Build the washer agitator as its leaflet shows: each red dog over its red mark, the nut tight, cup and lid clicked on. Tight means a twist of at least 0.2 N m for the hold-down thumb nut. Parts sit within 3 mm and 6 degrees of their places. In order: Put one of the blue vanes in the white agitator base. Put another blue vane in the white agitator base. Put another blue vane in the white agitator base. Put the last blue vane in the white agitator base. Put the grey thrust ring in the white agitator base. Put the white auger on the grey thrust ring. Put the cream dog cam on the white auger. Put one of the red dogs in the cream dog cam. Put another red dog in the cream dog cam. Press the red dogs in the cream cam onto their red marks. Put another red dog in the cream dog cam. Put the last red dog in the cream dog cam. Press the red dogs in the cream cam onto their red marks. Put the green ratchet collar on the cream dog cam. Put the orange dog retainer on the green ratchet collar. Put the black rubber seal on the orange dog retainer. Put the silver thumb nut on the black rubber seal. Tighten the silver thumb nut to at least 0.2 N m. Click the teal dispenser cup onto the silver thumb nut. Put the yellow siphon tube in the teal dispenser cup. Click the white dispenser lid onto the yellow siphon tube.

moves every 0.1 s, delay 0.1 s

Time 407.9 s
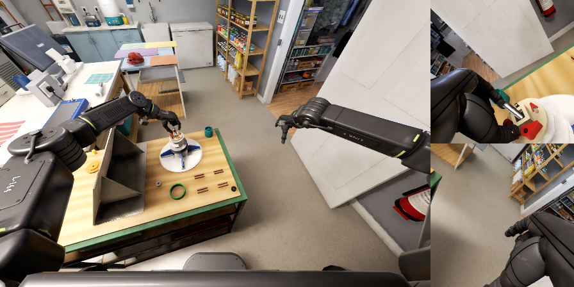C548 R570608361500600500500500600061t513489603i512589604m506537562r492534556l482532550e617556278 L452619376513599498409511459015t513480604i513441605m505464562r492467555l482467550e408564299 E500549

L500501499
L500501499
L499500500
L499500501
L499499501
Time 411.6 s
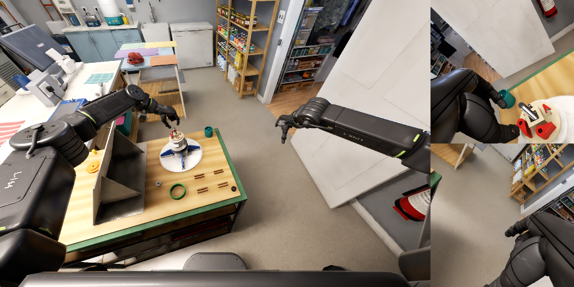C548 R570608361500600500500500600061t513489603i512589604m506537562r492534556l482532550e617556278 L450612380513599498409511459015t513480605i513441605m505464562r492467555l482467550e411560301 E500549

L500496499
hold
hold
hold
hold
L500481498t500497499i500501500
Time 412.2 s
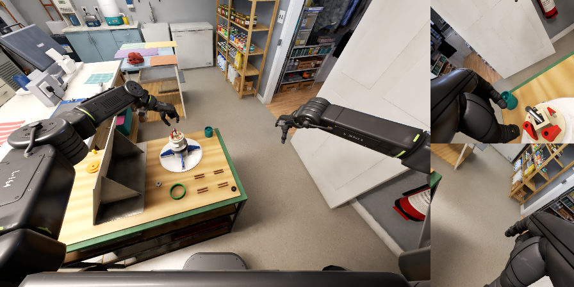C548 R570608361500600500500500600061t513489603i512589604m506537562r492534556l482532550e617556277 L450610380513599498409511459015t513480605i513441605m505464562r492467555l482467550e411560301 E500549

L499466498t501490497i501508498m500500499r499500499
L499467498t500497500i500503500m500499500r499500500
L500479498t500495499i500506499m500499500
Lt501486496i502514496m500500498r500499498l501500498
Lt500499500i500502500m500501500r500499500l501500500
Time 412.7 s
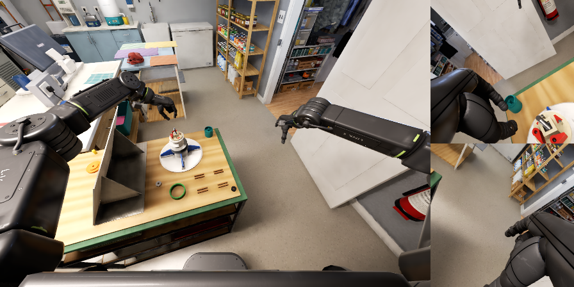C548 R570608361500600500500500600061t513489603i512589604m506537562r492534556l482532550e617556278 L450601380513599498409511459001t513470603i514451604m505463561r491466555l482467549e409556301 E500549

Lt499506502i499494502r500500501
Ll500500501
Lm500500501 B499504500
B495516501
B491530503
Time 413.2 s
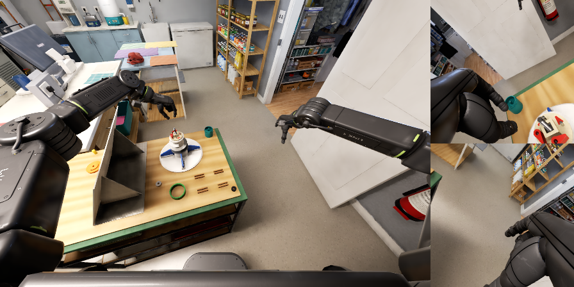C549 R569609361500600500500500600061t513489603i512589604m506537562r492534556l482532550e614556277 L450601380512599498409510459008t512476605i513446606m505464562r491466556l482467550e407556300 E500549

B488538504
B489535504
B493524502
hold
L512499502
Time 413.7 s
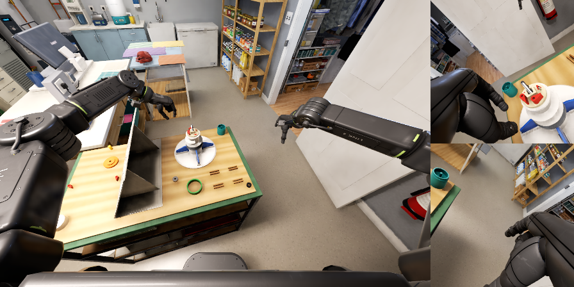C548 R571607361501600500500500600061t513489603i512589604m506537562r492534556l482532550e621556279 L452601380514599498409512459009t512476605i513445606m505464563r491466556l482467550e414556302 E500549

hold
hold
hold
hold
hold
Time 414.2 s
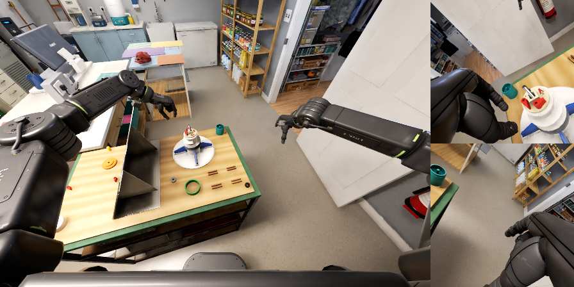C548 R569608361500600500500500600061t513489603i512589604m506537562r492534556l482532550e616556277 L450601380512599498409511459009t512476605i513445606m505464563r491466556l482467550e409556300 E500549

hold
hold
hold
hold
hold
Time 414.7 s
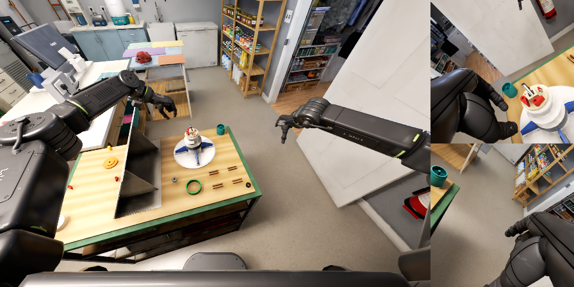C549 R570609361500600500500500600061t513489603i512589604m506537562r492534556l482532550e616556277 L450601380512599498409511459009t512476605i513445606m505464563r491466556l482467550e409556300 E500549

hold
L483489488502502501500
L468479478503504502500
L455470469505506503500
L449468465505507504500
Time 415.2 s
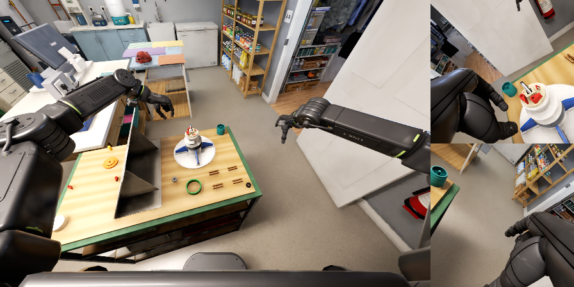C549 R570609361500600500500500600061t513489603i512589604m506537562r492534556l482532550e616556277 L444598376511599500408510462009t512476605i513445606m505464563r491466556l482467550e401554295 E500549

L446471463505507504500e463487466
L445476463505507504500e466489466
L444484462505507503500e467493462
L443492461505507503500
L442496460505507503500
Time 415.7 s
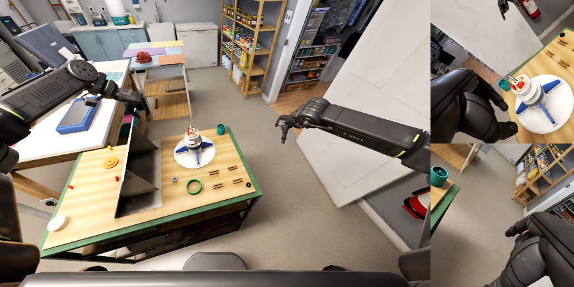C548 R570608361500600500500500600061t513489603i512589604m506537562r492534556l482532550e617556278 L423588363506600507405508471009t512476605i513445606m505464563r491466556l482467550e386550280 E500549

L442500460505507503500
L445507463505506503500
L451517466505506503500
L460533472505506503500
L468547477505507503500
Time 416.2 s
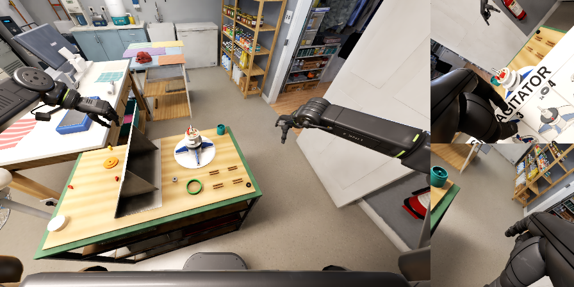C548 R570608361500600500500500600061t513489603i512589604m506537562r492534556l482532550e617556278 L401591349503599515402506480009t512476605i513445606m505464563r491466556l482467550e378552266 E500549

L473557481506507503500
L476561483506507503500
L477563483506506503500e498512492
L477563482506506503500
L477563482506506503500
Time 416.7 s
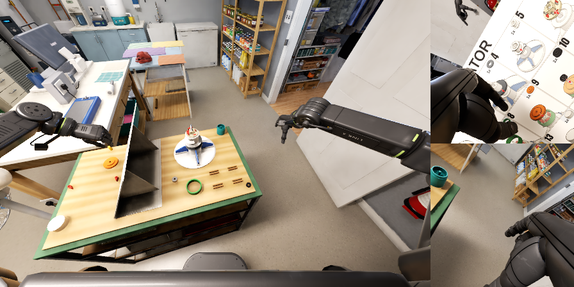C548 R570609361500600500500500600061t513489603i512589604m506537562r492534556l482532550e617556278 L390614342502597522401504490009t512476605i513445606m505464563r491466556l482467550e376558260 E500549

L477563482506506503500
L477563483507506503500
L478562484507505502500
L482558486506505502500
L486551489
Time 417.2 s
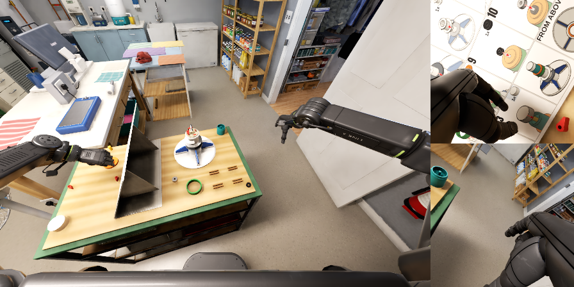C548 R570609361500600500500500600061t513489603i512589604m506537562r492534556l482532550e617556278 L381640336501595531400502498009t512476605i513445606m505464563r491466556l482467550e378567262 E500549

L492535492
L497519496501501501500
hold
L500501498
hold
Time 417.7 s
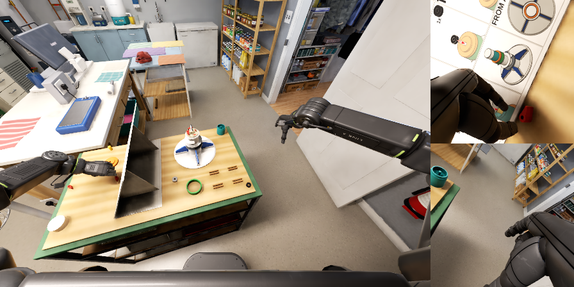C548 R570609361500600500500500600061t513489603i512589604m506537562r492534556l482532550e617556278 L378652334501594533400501501009t512476605i513445606m505464563r491466556l482467550e380572264 E500549

hold
L502501500499492500500
L502502500497485500500
L503503500496480500500
L503503500496478500500
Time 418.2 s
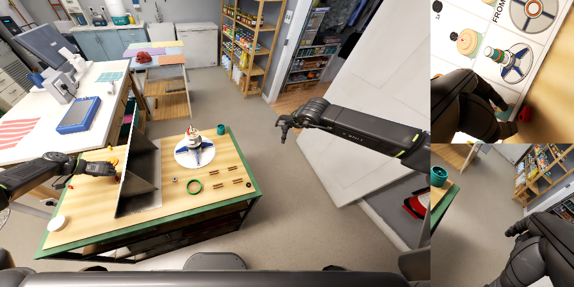C548 R570609361500600500500500600061t513489603i512589604m506537562r492534556l482532550e617556278 L378652334498595531400501492009t512476605i513445606m505464563r491466556l482467550e379572262 E500549

L504504500496477500500
L503504500496478500500
L503502500497484499500
hold
hold
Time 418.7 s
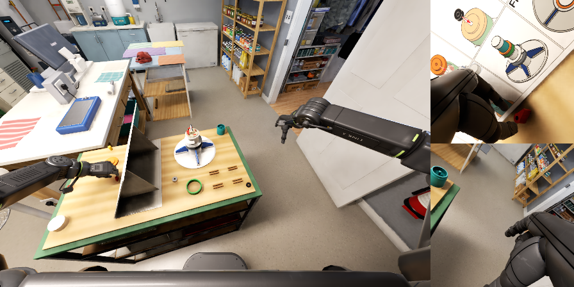C548 R570609361500600500500500600061t513489603i512589604m506537562r492534556l482532550e617556278 L379654334490597524407500463009t512476605i513445606m505464563r491466556l482467550e377570259 E500549

hold
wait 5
L500500500
hold
hold
L501499499
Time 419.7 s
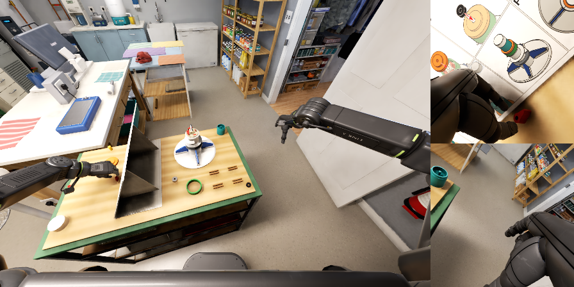C548 R570609361500600500500500600061t513489603i512589604m506537562r492534556l482532550e617556278 L378654334490597524407500463009t512476605i513445606m505464563r491466556l482467550e377570259 E500549

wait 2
L501505498
L501511498
L501514498
L501514498
L501510498
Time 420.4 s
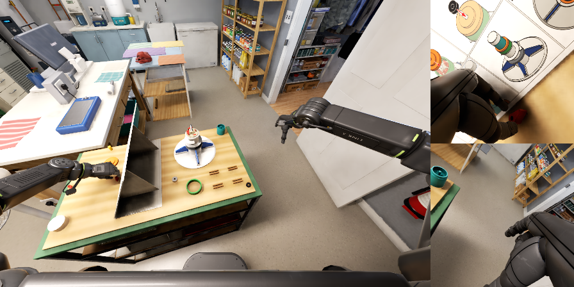C548 R570609361500600500500500600061t513489603i512589604m506537562r492534556l482532550e617556278 L379658334491597524407500463009t512476605i513445606m505464563r491466556l482467550e379573260 E500549

hold
hold
hold
hold
Lt500493500i500506500
hold
